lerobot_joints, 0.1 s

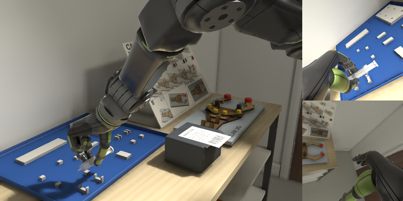R joints 115 46 -76 128 -93 99 -100, 379 -138 363, 0 0 -100, 100 0 0, 96, tips 15 -12 123, 21 106 124, 4 106 125, -13 107 122, -28 104 102. L joints 60 124 -102 119 25 -27 88, 219 604 73, 7 5 -100, -74 -66 -9, 12, tips 15 -33 124, 23 -61 125, 6 -60 125, -10 -41 57, -22 -41 52. Torso joints 417. Base. Camera -465 675 450, 90 -28 -33, -29 -96 0
{"right_j1.pos": 115.4, "right_j2.pos": 46.5, "right_j3.pos": -75.8, "right_j4.pos": 127.9, "right_j5.pos": -92.8, "right_j6.pos": 99.5, "right_j7.pos": -99.8, "right_grip.pos": 100, "right_thumb_x.pos": 15.0, "right_thumb_y.pos": -12.0, "right_thumb_z.pos": 123.1, "right_index_x.pos": 21.1, "right_index_y.pos": 105.7, "right_index_z.pos": 124.2, "right_middle_x.pos": 4.0, "right_middle_y.pos": 106.3, "right_middle_z.pos": 125.3, "right_ring_x.pos": -12.5, "right_ring_y.pos": 106.7, "right_ring_z.pos": 121.6, "right_little_x.pos": -28.1, "right_little_y.pos": 104.4, "right_little_z.pos": 102.2, "left_j1.pos": 59.9, "left_j2.pos": 123.5, "left_j3.pos": -102.2, "left_j4.pos": 119.0, "left_j5.pos": 24.9, "left_j6.pos": -26.8, "left_j7.pos": 88.0, "left_grip.pos": 13, "left_thumb_x.pos": 15.1, "left_thumb_y.pos": -33.2, "left_thumb_z.pos": 124.2, "left_index_x.pos": 23.4, "left_index_y.pos": -60.5, "left_index_z.pos": 125.3, "left_middle_x.pos": 6.2, "left_middle_y.pos": -60.4, "left_middle_z.pos": 125.1, "left_ring_x.pos": -9.6, "left_ring_y.pos": -40.9, "left_ring_z.pos": 57.5, "left_little_x.pos": -21.5, "left_little_y.pos": -40.6, "left_little_z.pos": 52.1, "t1.pos": 416.7, "forward.pos": 0.0, "left.pos": 0.0, "turn_left.pos": 0.0}

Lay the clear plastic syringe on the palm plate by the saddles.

{"right_j1.pos": 115.4, "right_j2.pos": 46.4, "right_j3.pos": -75.8, "right_j4.pos": 127.8, "right_j5.pos": -92.8, "right_j6.pos": 99.5, "right_j7.pos": -99.8, "right_grip.pos": 100, "right_thumb_x.pos": 14.9, "right_thumb_y.pos": -12.0, "right_thumb_z.pos": 123.1, "right_index_x.pos": 21.1, "right_index_y.pos": 105.6, "right_index_z.pos": 124.3, "right_middle_x.pos": 3.9, "right_middle_y.pos": 106.3, "right_middle_z.pos": 125.3, "right_ring_x.pos": -12.6, "right_ring_y.pos": 106.7, "right_ring_z.pos": 121.6, "right_little_x.pos": -28.2, "right_little_y.pos": 104.3, "right_little_z.pos": 102.2, "left_j1.pos": 58.4, "left_j2.pos": 119.6, "left_j3.pos": -96.2, "left_j4.pos": 122.3, "left_j5.pos": 28.6, "left_j6.pos": -34.2, "left_j7.pos": 87.9, "left_grip.pos": 0, "left_thumb_x.pos": 16.0, "left_thumb_y.pos": -43.7, "left_thumb_z.pos": 121.0, "left_index_x.pos": 22.8, "left_index_y.pos": -55.3, "left_index_z.pos": 123.3, "left_middle_x.pos": 5.7, "left_middle_y.pos": -55.1, "left_middle_z.pos": 122.9, "left_ring_x.pos": -10.1, "left_ring_y.pos": -41.4, "left_ring_z.pos": 57.1, "left_little_x.pos": -21.0, "left_little_y.pos": -40.2, "left_little_z.pos": 52.3, "t1.pos": 416.6, "forward.pos": 0.0, "left.pos": 0.0, "turn_left.pos": 0.0}
